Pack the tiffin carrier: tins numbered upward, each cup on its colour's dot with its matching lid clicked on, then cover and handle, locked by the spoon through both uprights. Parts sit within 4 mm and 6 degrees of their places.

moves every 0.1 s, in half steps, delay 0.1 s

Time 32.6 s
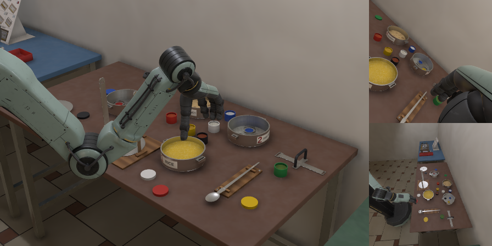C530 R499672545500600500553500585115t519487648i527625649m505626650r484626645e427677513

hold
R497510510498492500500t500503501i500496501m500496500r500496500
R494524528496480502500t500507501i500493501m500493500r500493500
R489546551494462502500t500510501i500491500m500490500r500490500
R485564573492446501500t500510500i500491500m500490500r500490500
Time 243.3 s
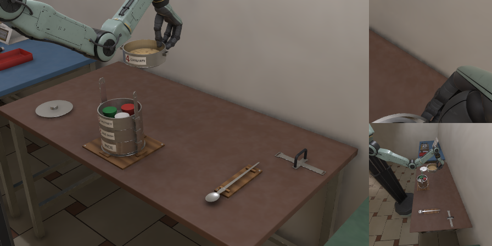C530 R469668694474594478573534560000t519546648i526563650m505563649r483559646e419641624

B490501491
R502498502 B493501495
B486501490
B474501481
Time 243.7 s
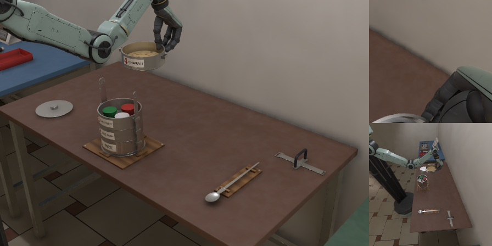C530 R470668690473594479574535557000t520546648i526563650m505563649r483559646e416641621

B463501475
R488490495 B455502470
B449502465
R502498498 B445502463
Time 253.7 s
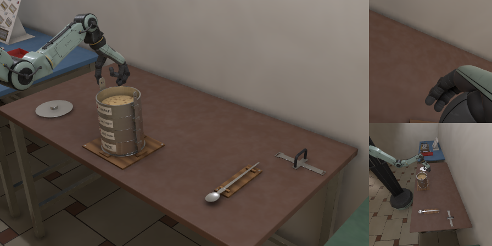C530 R409704691481598491587521544055t519521649i531594650m508594650r487548580e350659607

R390552555504460492500t501508499i500495499m500496499r500500498
R390552555506460492500t500499500i500498500m500498500r500500499
R392552555508462493500t500502500i500495500m500495500
R392552557508464495500t500505499m500498500
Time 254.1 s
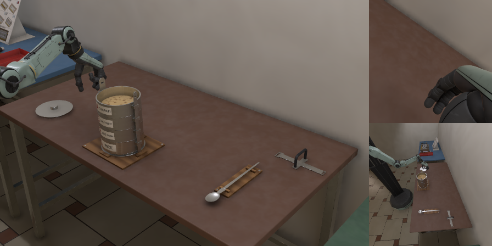C530 R382718705491599491569512571048t520522649i530590650m508590650r487548579e338665606

R394550562508464495500t501520496i499492499m500492498r500500498
R396552564508464495500t500499500i501500500m500500501r500500501
R396552564510464497500t500493501i500502500m500501501
R398548562510466497500
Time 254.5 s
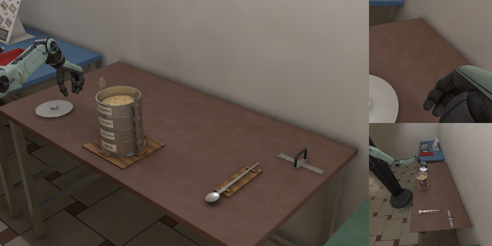C530 R359729719498600495547506588044t520525648i531588650m508589650r487548580e330665609

R404546558510468497500
R421536549508472499500
R446526533506480498500
R471512520506490500500
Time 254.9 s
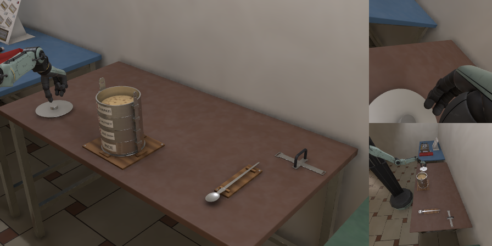C530 R344736728501600499531501595046t520524648i530589650m508589650r487548580e325660615

hold
R500498502502500500500
hold
hold
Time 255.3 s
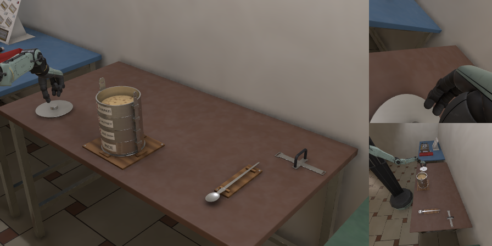C530 R343737729500600500529500596046t520524648i530589650m508589650r487548580e325660616

R502516498
R502532496
R502540498
R500540500
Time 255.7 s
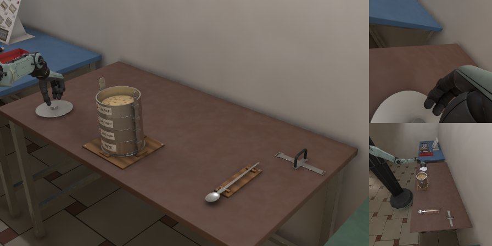C530 R343744729500600500529500596046t520524648i530589650m508589650r487548580e325658618

R500536498
R500524500
R500512500
hold
